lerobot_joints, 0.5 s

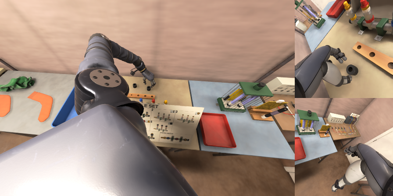R joints -2 119 21 113 104 -62 35, 476 -354 537, 0 0 -100, 100 0 0, 96, tips 15 -12 123, 21 106 124, 4 106 125, -13 107 122, -28 104 102. L joints 59 76 -107 67 157 -47 -112, 401 512 69, 0 -1 -100, -49 87 0, 46, tips 14 -16 125, 23 -78 125, 6 -77 126, -10 -40 66, -21 -39 60. Torso joints 887. Base. Head 57 58. Camera 89 58 733, 29 44 -85, 83 -55 0
{"right_j1.pos": -2.2, "right_j2.pos": 119.2, "right_j3.pos": 20.6, "right_j4.pos": 113.0, "right_j5.pos": 103.8, "right_j6.pos": -61.7, "right_j7.pos": 34.5, "right_grip.pos": 100, "right_thumb_x.pos": 14.9, "right_thumb_y.pos": -12.1, "right_thumb_z.pos": 123.1, "right_index_x.pos": 21.1, "right_index_y.pos": 105.7, "right_index_z.pos": 124.2, "right_middle_x.pos": 3.9, "right_middle_y.pos": 106.3, "right_middle_z.pos": 125.3, "right_ring_x.pos": -12.5, "right_ring_y.pos": 106.7, "right_ring_z.pos": 121.6, "right_little_x.pos": -28.2, "right_little_y.pos": 104.4, "right_little_z.pos": 102.2, "left_j1.pos": 59.4, "left_j2.pos": 75.9, "left_j3.pos": -106.8, "left_j4.pos": 67.0, "left_j5.pos": 156.5, "left_j6.pos": -47.1, "left_j7.pos": -112.2, "left_grip.pos": 48, "left_thumb_x.pos": 14.4, "left_thumb_y.pos": -16.3, "left_thumb_z.pos": 124.9, "left_index_x.pos": 23.5, "left_index_y.pos": -77.6, "left_index_z.pos": 125.1, "left_middle_x.pos": 6.4, "left_middle_y.pos": -77.2, "left_middle_z.pos": 125.5, "left_ring_x.pos": -9.6, "left_ring_y.pos": -40.1, "left_ring_z.pos": 65.9, "left_little_x.pos": -21.0, "left_little_y.pos": -38.9, "left_little_z.pos": 59.5, "t1.pos": 886.7, "forward.pos": 0.0, "left.pos": 0.0, "turn_left.pos": 0.0, "pan.pos": 56.6, "tilt.pos": 58.1}

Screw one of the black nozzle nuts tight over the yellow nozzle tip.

{"right_j1.pos": -2.4, "right_j2.pos": 119.3, "right_j3.pos": 20.6, "right_j4.pos": 113.0, "right_j5.pos": 103.8, "right_j6.pos": -61.6, "right_j7.pos": 34.6, "right_grip.pos": 100, "right_thumb_x.pos": 14.9, "right_thumb_y.pos": -12.0, "right_thumb_z.pos": 123.1, "right_index_x.pos": 21.1, "right_index_y.pos": 105.6, "right_index_z.pos": 124.3, "right_middle_x.pos": 3.9, "right_middle_y.pos": 106.3, "right_middle_z.pos": 125.3, "right_ring_x.pos": -12.6, "right_ring_y.pos": 106.7, "right_ring_z.pos": 121.6, "right_little_x.pos": -28.2, "right_little_y.pos": 104.3, "right_little_z.pos": 102.2, "left_j1.pos": 55.8, "left_j2.pos": 74.7, "left_j3.pos": -103.9, "left_j4.pos": 65.0, "left_j5.pos": 157.0, "left_j6.pos": -46.7, "left_j7.pos": -113.2, "left_grip.pos": 48, "left_thumb_x.pos": 14.5, "left_thumb_y.pos": -16.4, "left_thumb_z.pos": 124.9, "left_index_x.pos": 23.6, "left_index_y.pos": -77.5, "left_index_z.pos": 126.0, "left_middle_x.pos": 6.3, "left_middle_y.pos": -78.0, "left_middle_z.pos": 125.5, "left_ring_x.pos": -9.7, "left_ring_y.pos": -40.1, "left_ring_z.pos": 65.8, "left_little_x.pos": -20.8, "left_little_y.pos": -39.7, "left_little_z.pos": 58.8, "t1.pos": 887.1, "forward.pos": 0.2, "left.pos": 0.0, "turn_left.pos": 0.0, "pan.pos": 56.5, "tilt.pos": 58.0}
